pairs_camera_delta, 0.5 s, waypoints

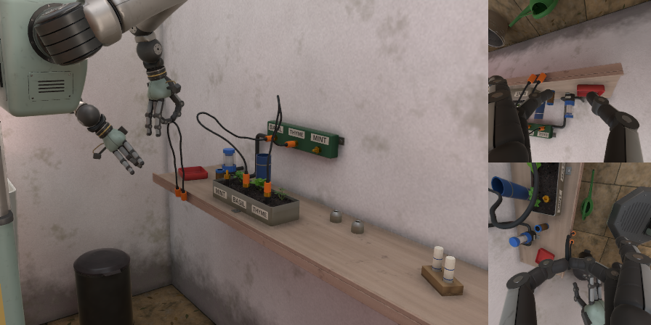R -231 -130 1532, 22 89 40, -63 45 -63, 0, tips 0 -11 129, 23 78 145, 0 6 132, -23 78 145. L -382 -3 1727, 66 68 33, -21 -25 95, 53, tips 0 36 145, 23 -98 133, 0 -34 146, -23 -98 133. Base. Camera 1349, 1 -97 -25

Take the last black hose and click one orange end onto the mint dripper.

R: position x=+0 y=-21 z=+81 rotation rx=+1.7 ry=+6.8 rz=+3.7 thumb thumb_x=+0 thumb_y=+5 thumb_z=-3 index index_x=+0 index_y=+1 index_z=+0 middle middle_x=+0 middle_y=-10 middle_z=-7 ring ring_x=+0 ring_y=+0 ring_z=+0 | L: position x=+5 y=+2 z=-4 rotation rx=+0.1 ry=+0.3 rz=+0.0 grip=+1 thumb thumb_x=+0 thumb_y=+0 thumb_z=+0 index index_x=+0 index_y=-5 index_z=-5 middle middle_x=+0 middle_y=+0 middle_z=+0 ring ring_x=+0 ring_y=-5 ring_z=-5 | base forward=+0 left=+0 turn_left=+0.0
